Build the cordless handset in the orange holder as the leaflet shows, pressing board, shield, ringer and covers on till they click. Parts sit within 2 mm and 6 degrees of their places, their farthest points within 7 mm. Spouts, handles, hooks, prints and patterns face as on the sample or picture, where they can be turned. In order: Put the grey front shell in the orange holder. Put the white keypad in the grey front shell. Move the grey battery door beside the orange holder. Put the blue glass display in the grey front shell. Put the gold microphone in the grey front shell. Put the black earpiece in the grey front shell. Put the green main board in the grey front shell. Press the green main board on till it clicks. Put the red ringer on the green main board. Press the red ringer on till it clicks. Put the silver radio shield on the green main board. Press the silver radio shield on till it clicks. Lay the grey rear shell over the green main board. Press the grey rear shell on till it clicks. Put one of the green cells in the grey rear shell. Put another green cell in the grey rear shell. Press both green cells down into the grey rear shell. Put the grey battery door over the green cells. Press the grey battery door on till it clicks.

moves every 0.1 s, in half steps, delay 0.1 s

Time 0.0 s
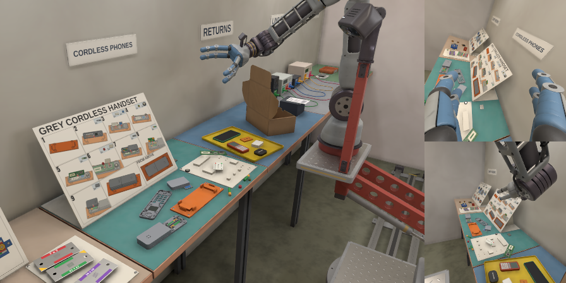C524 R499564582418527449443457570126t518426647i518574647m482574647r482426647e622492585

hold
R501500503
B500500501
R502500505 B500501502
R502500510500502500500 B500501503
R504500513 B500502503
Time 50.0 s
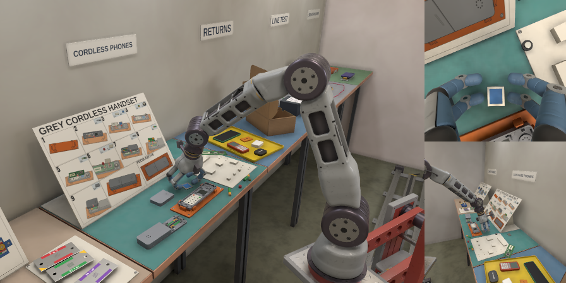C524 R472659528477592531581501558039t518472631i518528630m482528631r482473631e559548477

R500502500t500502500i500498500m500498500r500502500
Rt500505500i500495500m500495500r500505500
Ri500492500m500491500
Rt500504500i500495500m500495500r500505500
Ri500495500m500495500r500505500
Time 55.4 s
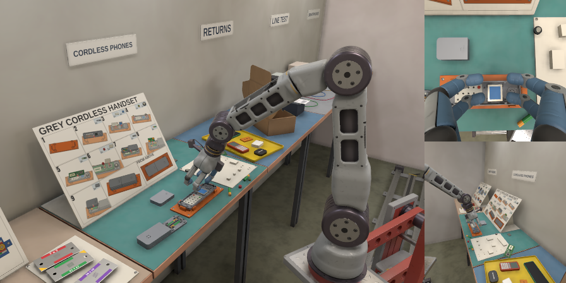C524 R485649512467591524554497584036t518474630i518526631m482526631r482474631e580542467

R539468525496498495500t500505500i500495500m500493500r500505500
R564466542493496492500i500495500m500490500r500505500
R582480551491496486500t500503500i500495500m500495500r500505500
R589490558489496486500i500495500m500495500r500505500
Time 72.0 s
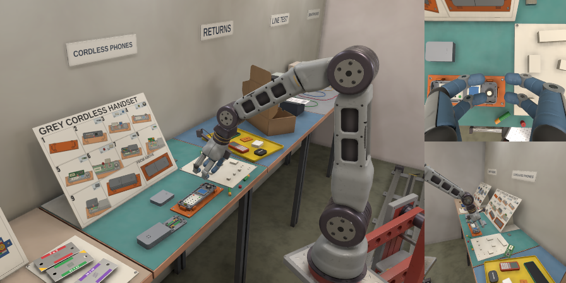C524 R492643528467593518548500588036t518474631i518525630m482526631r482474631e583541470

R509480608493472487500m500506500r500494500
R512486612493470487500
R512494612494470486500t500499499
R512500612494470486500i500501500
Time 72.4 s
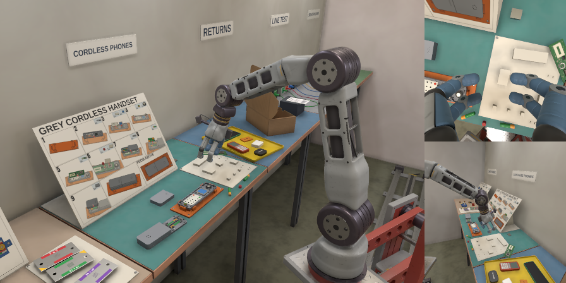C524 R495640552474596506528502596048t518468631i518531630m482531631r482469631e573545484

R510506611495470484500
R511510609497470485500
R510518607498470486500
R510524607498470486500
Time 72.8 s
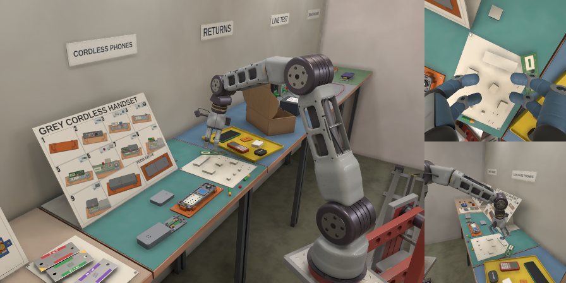C524 R498642575485599498507503600048t518468630i518532630m482531631r482468631e563554503

R507534594498474486500
R508540576499480488500
R505540550501488494500
R501536528502492496500
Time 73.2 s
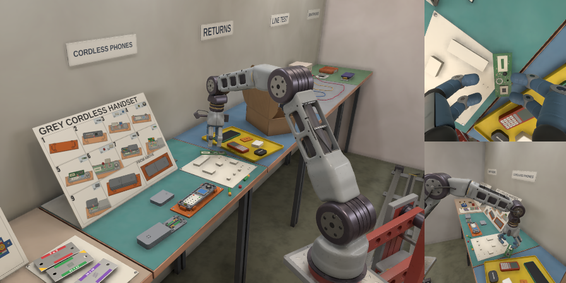C524 R500650591494600495492504600048t518468630i518532630m482531631r482468631e556566518

R500522509
hold
R500498500
hold
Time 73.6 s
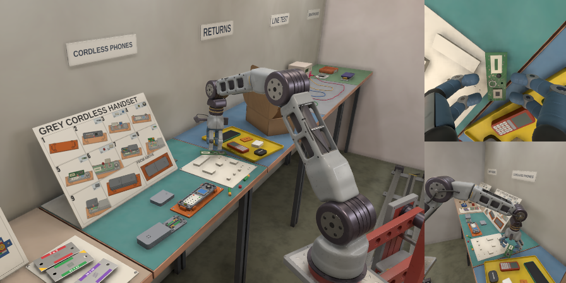C524 R500653592495600496490503599048t518468630i518532630m482531631r482468631e555567519

hold
hold
R500520500
R501538503
R502540501
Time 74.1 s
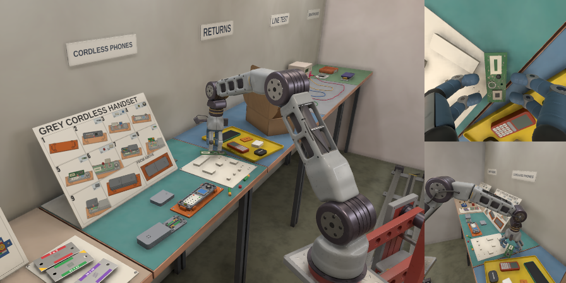C524 R500657592495600496490503599048t518468630i518532630m482531631r482468631e555568520

R500526500
R500514500
hold
hold
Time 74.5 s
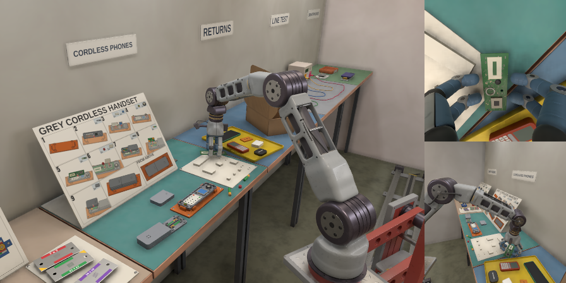C524 R500661593495600496490503599048t518468630i518532630m482531631r482468631e555569520

hold
R500502500t500503500i500497500m500496500r500503500
R500504500t500505500i500495500m500495500r500505500
Rm500495500
Rt500505500i500495500m500495500r500505500
Rt500505500i500495500m500496500r500505500
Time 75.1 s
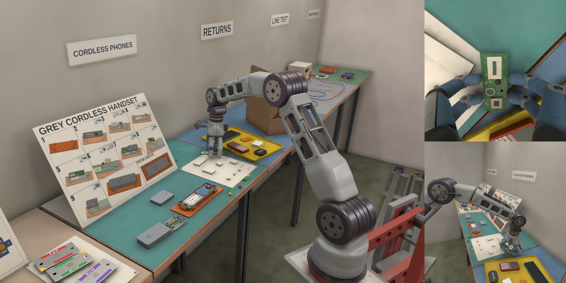C524 R500661593495600496490504599039t518473630i518527630m482526631r482473631e555569521

hold
Rt500499500i500499500m500498499r500501500
Rt500501499i500495498m500494498r500504498
Rr500505498
Rt500502499m500494498
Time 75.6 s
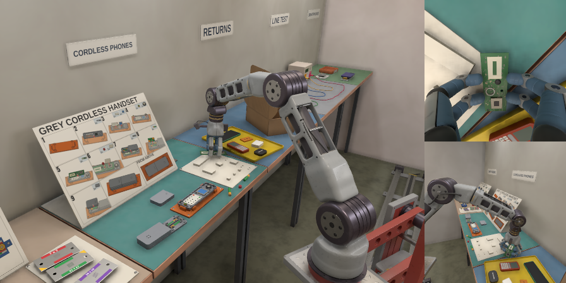C524 R500661593495600496490503599036t518474630i518525631m482525631r482474630e554569521

Rr500506498
R499498497
R498476490500498500500
R496450478501494498500
R492434451503486499500
R488436424503478499500
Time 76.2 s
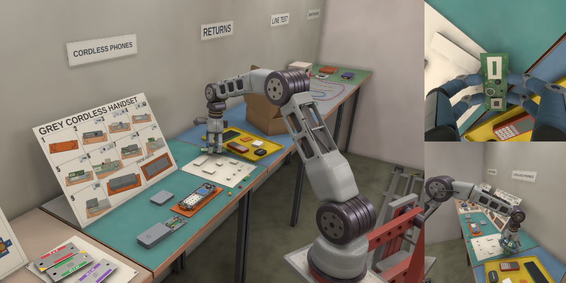C524 R499652587496600497485503599036t518474630i518525631m482525631r482474631e556564515

R485446407501474498500
R483460399501472498500
R483470394501470498500
R484476392501470498500
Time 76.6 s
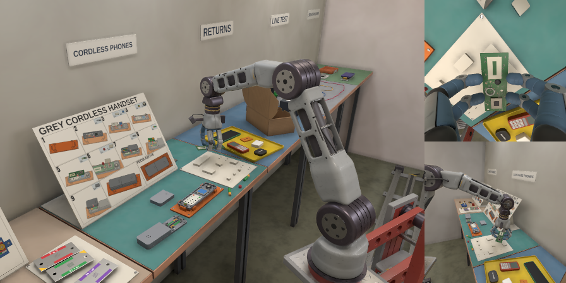C524 R496643566497600498465501594036t518474630i518525631m482525631r482474631e559555500

R484484392501468498500
R484490392502468501500
R482496391502470501500
R482500391501470498500
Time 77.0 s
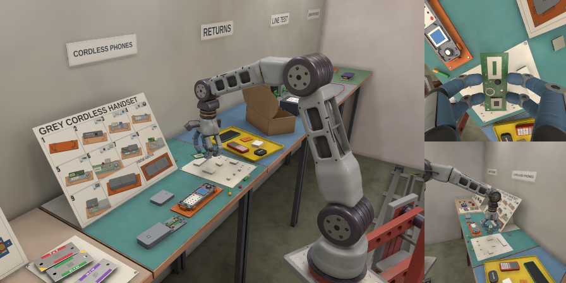C524 R492640543498600499445499583036t518474630i518525631m482525631r482474631e564549487

R482506391501468498500
R482510391502468501500
R483516394502470501500
R484524397500470500500
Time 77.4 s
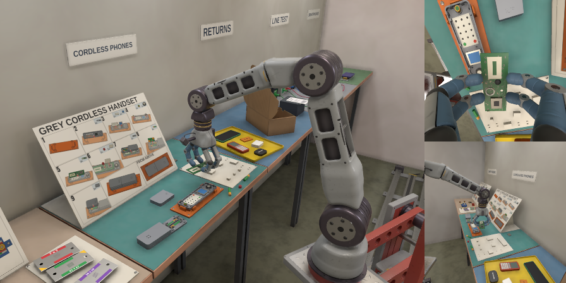C524 R488642520499600501427498569036t518474630i518525631m482525631r482474631e566546477

R486534409500474500500
R489538429500480500500
R492540455500488500500
R495536475500494500500
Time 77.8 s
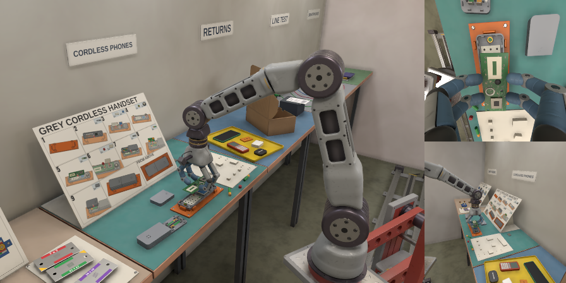C524 R485650504499600502418498557036t518474630i518525631m482525631r482474631e565545473

R498522490
hold
hold
hold
hold
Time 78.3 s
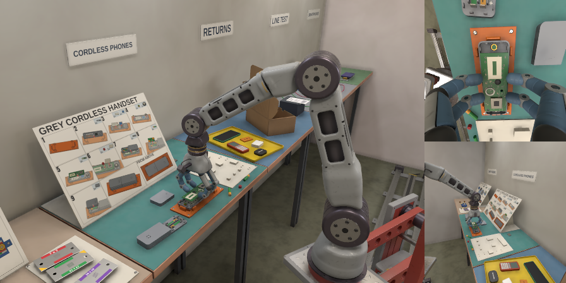C524 R485653503499600502417498556036t518474630i518525631m482525631r482474631e564546473

R500506500497498501500
R500512500
R500514500498498499500
R500512500
R500508500
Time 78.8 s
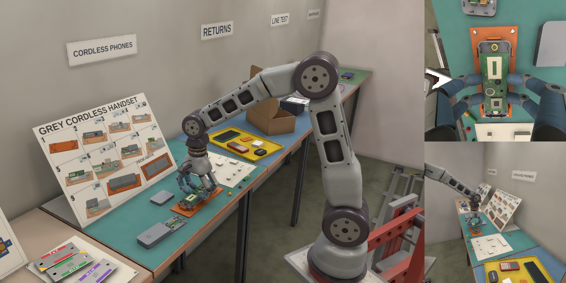C524 R485655503499600500416499555036t518474630i518525631m482525631r482474631e563546473

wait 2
Rt500501499i500497498m500496498r500504498
R500502500t500501500i500499500m500498500r500502500
Rt500499500i500501500m500501500r500499500
hold
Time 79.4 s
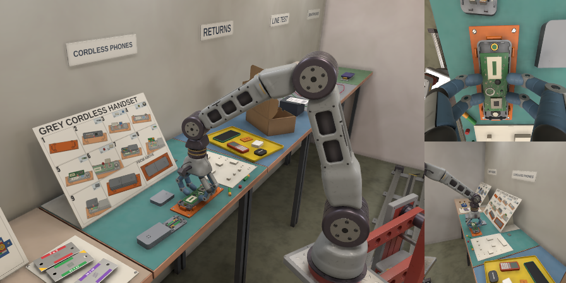C524 R485656503499600500416499555036t518473630i518525630m482525631r482474631e563546473

Rt500498500i500502500m500502500r500499500
R500498500i500502500m500502500r500498500
R500492500t500496500i500505500m500505500r500495500
R500486500t500496500i500505500m500505500
R500484500
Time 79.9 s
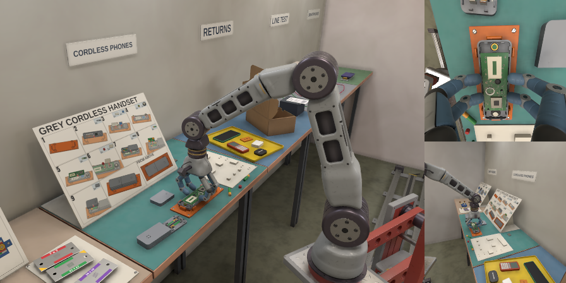C524 R485655503499600500416499555043t518470630i518529631m482528631r482471631e563546473

R500484500
R500490500m500501500
hold
hold
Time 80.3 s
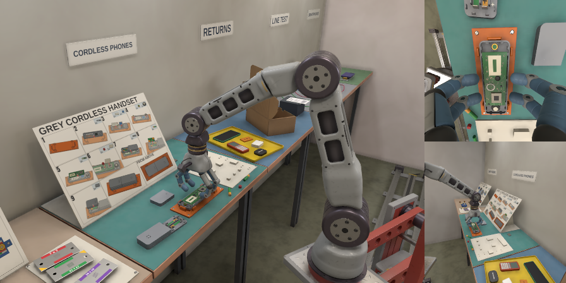C524 R485653503499600500416499555048t518468630i518532631m482531631r482468631e564546473

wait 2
R499500497495500502500t500503500i500497500m500496500r500504500
R496500495490500506500t500507500i500493500m500493500r500507500
R496502495489500508500t500510500i500490500m500490500r500510500
R497502494489500508500t500511500i500488500m500489500r500511500
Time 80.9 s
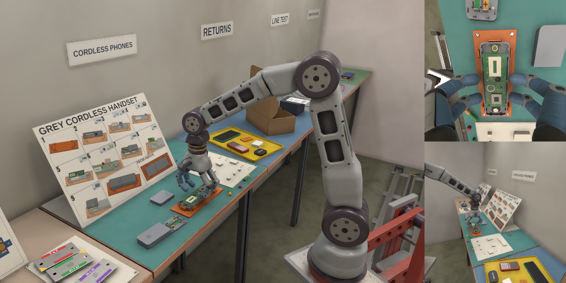C524 R484653502496600496416499555040t518472630i518528631m482527631r482473631e565546474

R497502492488500510500t500510500i500489500m500489500r500511500
R495500493488500510500t500507500i500495500m500495500r500505500
R495500493489500508500t500502500
R495502493489500508500t500494500i500498500m500498500r500502500
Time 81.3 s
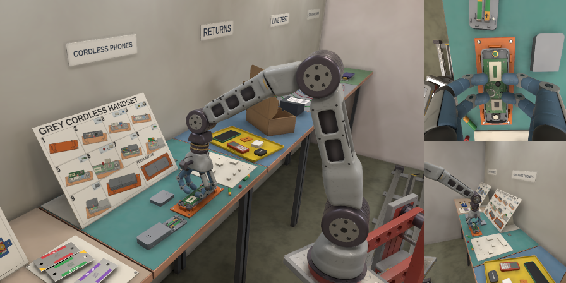C524 R483653501490599488416499555018t518484630i518517631m482517631r482483631e566545474

R497502494489500508500t500496500
R497502494487500507500t500502500
R497502494487500507500t500502500
R497502494489500508500t500502500m500499500r500501500
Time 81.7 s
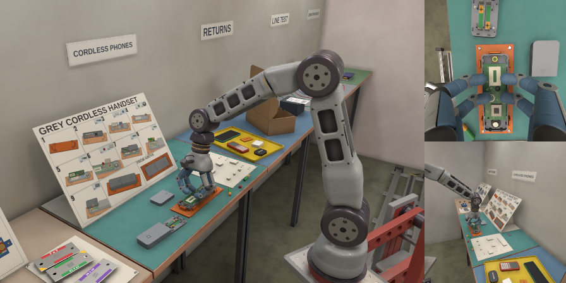C524 R482653499485597479416499555018t518481630i518516631m482515631r482485631e566546476

R497502494491500509500t500503500
R497502496492500507500t500501500i500499500
R498506499t500501500r500501500
R498512499
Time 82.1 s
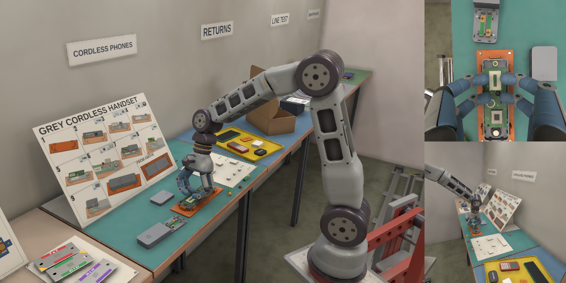C524 R482654498480594473416498555016t518484630i518515631m482515631r482485631e566546477

R498520499t500502500r500499500
R501528498m500501501r500499501
R501534498
R501540498m500501502r500500502
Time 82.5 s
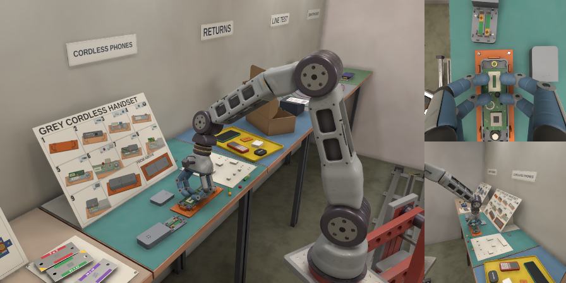C524 R481655498480594474417497555014t518485631i518515630m482514628r482485627e565546477

R503540499m500501504r500500505
R503540499496500500500
R503538499m500501506r500500507
Rm500501507r500500508
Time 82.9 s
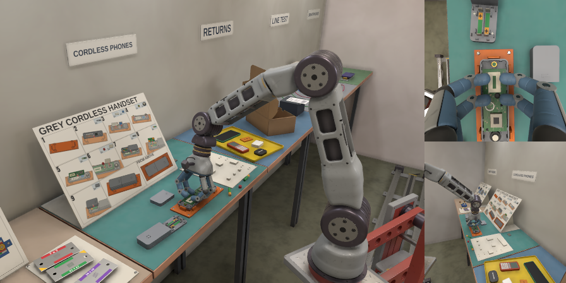C524 R481656498480595476417497555013t518485631i518515630m482514626r482485625e565546476

Rm500502508
R503536499t500497500i500504500m500505508r500497509
R503524499t500494500i500506500m500510508r500493509
R503510499i500506500m500512508r500492509
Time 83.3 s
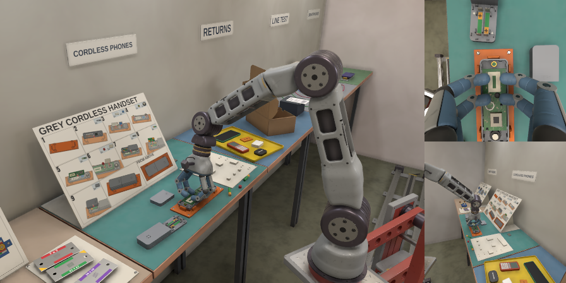C524 R481655498481595476417497555019t518483631i518517630m482514628r482485627e565546476

R503494499m500513508r500490509
R501480498m500513507r500488508
R499474497m500511505r500489506
R500474500m500501498r500497499
